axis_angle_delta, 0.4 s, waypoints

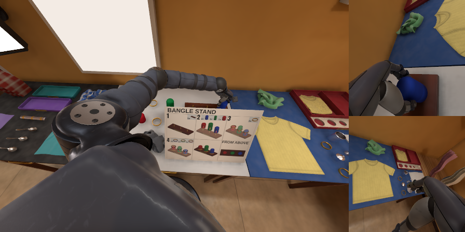R 502 -346 1181, 0 0 -100, 100 0 0, 96, tips 15 -12 123, 21 106 124, 4 106 125, -13 107 122, -28 104 102. L 681 180 854, 0 0 -100, -97 23 0, 44, tips 12 -15 124, 25 -75 126, 5 -74 125, -10 -43 56, -22 -42 51. Base. Head 45 55. Camera 101 51 1432, 41 40 -82, 71 -71 0

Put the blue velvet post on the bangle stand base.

right position: 0.0 0.0 0.0
left position: -0.1 0.0 -0.2; rotation: 0.31 0.95 -0.02 0.3; gripper: 6.3; thumb: 0.1 1.1 0.0; index: 0.0 -1.3 0.0; middle: 0.0 -1.5 0.0; ring: 0.0 0.2 0.3; little: 0.0 0.0 0.2
base: 0.0 0.0 0.0
head: -0.1 0.0
